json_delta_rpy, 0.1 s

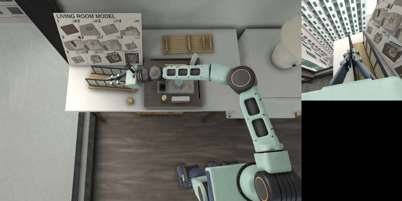R 562 548 114, 16 84 -51, 98 -18 1, 5. Base. Camera 147 384 1172, 27 -3 -96, -11 -99 0

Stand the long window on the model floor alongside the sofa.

{"arm": {"position": {"x": -0.1, "y": 0.0, "z": 6.0}, "grip": 0.00}}
